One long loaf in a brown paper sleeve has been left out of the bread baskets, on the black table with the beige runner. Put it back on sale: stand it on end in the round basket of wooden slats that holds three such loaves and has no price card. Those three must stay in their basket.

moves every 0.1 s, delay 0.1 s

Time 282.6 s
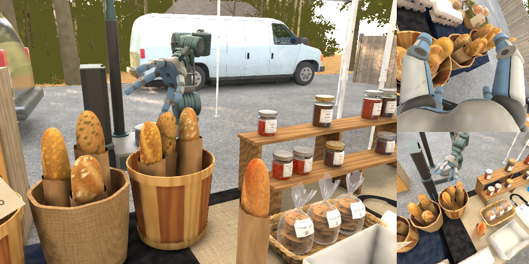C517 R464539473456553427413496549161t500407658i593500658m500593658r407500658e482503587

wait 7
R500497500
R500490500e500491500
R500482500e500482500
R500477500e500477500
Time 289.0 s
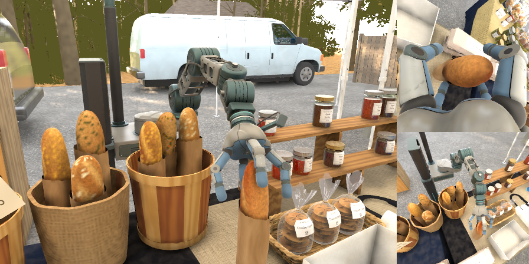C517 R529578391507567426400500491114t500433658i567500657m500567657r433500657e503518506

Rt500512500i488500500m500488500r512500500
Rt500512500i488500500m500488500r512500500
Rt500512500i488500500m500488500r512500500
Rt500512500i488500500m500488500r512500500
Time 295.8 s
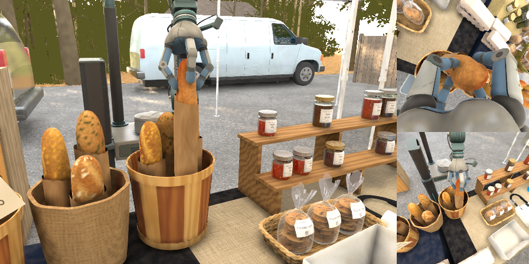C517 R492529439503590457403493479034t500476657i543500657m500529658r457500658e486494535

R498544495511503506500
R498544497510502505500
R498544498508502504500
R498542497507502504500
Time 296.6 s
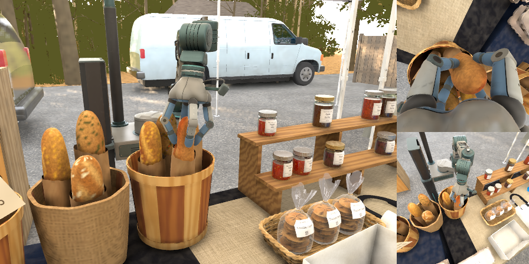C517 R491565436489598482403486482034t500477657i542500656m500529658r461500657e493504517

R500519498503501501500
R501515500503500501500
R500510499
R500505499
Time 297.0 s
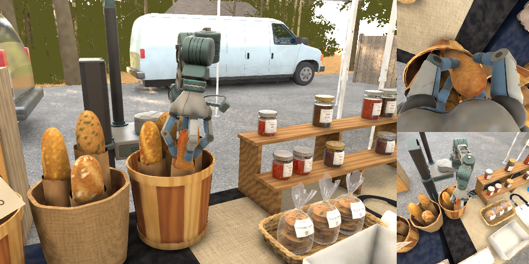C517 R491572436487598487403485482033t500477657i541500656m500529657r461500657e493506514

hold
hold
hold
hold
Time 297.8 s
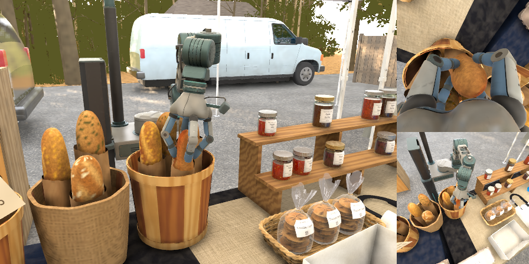C517 R491572436487598487403485482032t500477657i541500656m500529657r461500657e493506515

R501502499m500491497
Rt500497500i501500500m500498498r501500499
Rt500481501i508500501m500513500r492500500
R500502499t500471501i513500501m500524500r485500501
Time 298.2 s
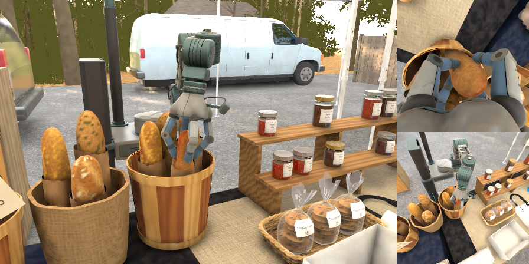C517 R491572436487598487403485482038t500474657i542500656m500531657r460500657e493506514

Rt500472500i512500501m500524500r486500501
Rt500483499m500518499r489500500
Rt500494499m500508499
Ri501500500m500502500
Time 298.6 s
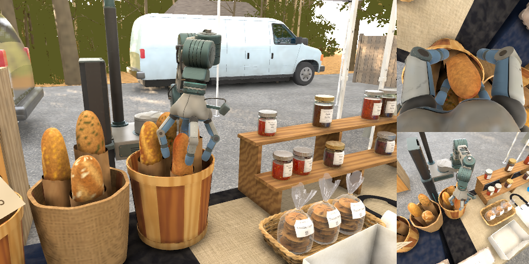C517 R491573436487598487403485482090t500445658i554500657m500554658r444500658e493506514

R500498500r501500500
R501490500r503500500
R502481500m500499500
R502476500
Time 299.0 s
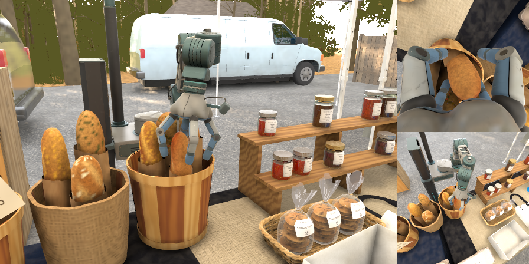C517 R491571436487598487403485482093t500444657i555500657m500556657r443500657e493506514

R502476500
R502477499
R501476501500500500500
R499474504498500499500
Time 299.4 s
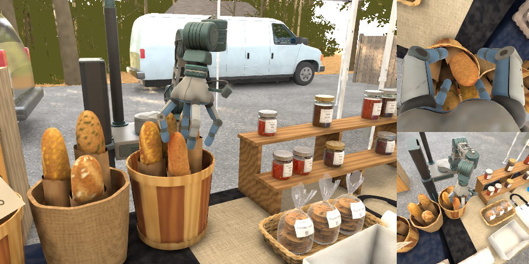C517 R492560436487598486403485482092t500444657i555500657m500556657r444500657e490501509

R499473505496499498500e484492495
R501476506495499498500e476491498
R499483505495499498500e459486508
R496488506495499497500e455485516
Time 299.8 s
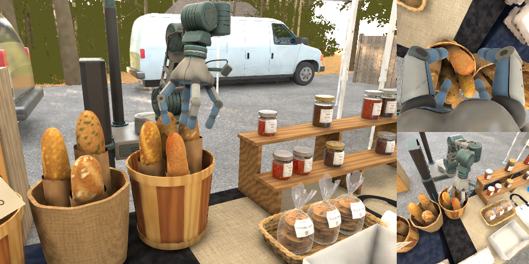C517 R493550437489597480403486482092t500444657i555500657m500556657r444500657e484498509

R497488508495499497500e463489517
R500487507494499497500e472492516
R499485506493498496500e470492520
R495480510489497494500e460492529
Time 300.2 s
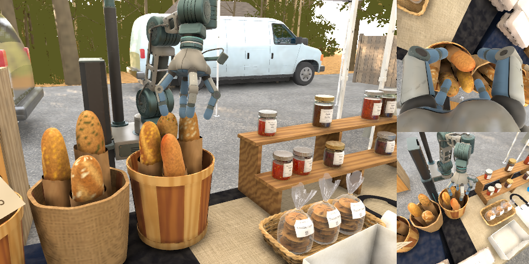C517 R491544439493596472403487482092t500444657i555500657m500556657r445500657e468493516

R494475515486497493500e453493536
R494473517484496492500e454497537
R495473515484496492500
R494474515484496492500
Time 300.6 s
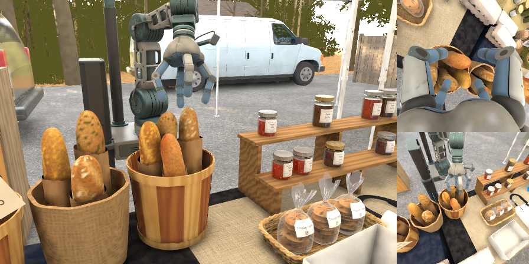C517 R489535444503589454402493479092t500444657i555500657m500556657r445500657e451490529

R494475515485497493500
R495476514485497493500
R496479512487497494500
R496484509490498496500
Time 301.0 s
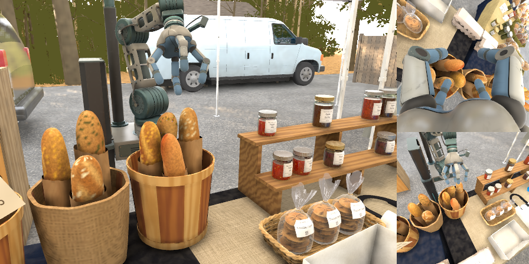C517 R487522451516573434403499475092t500444657i555500657m500556657r445500657e433495543

R498490506494499498500
R500496503497499499500
R500499500
hold
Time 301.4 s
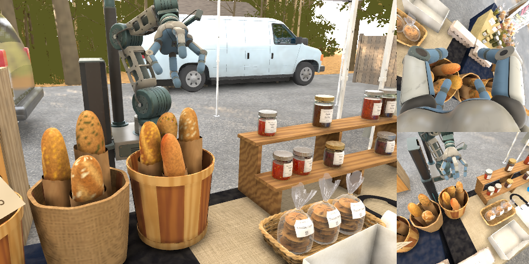C517 R486518453520567428404500473092t500444657i555500657m500556657r445500657e430497546

hold
hold
hold
hold
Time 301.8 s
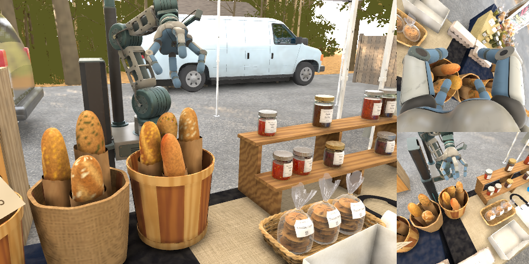C517 R486518452520567428404500473092t500444657i555500657m500556657r445500657e430497546

hold
hold
hold
hold
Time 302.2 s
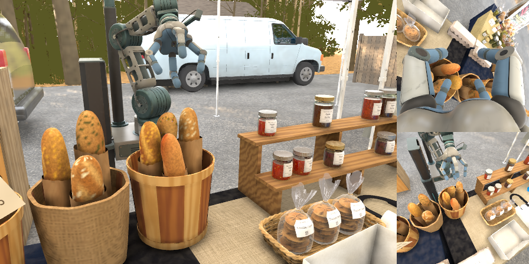C517 R486518452520567428404500473092t500444657i555500657m500556657r445500657e430497546

hold
hold
hold
hold
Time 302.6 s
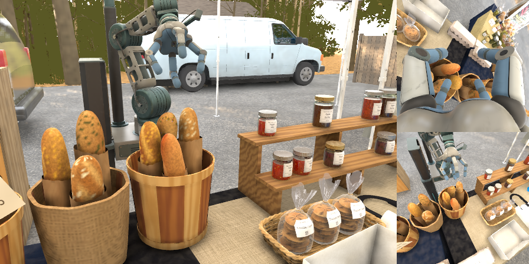C517 R486518452520567428404500473092t500444657i555500657m500556657r445500657e430497546

done
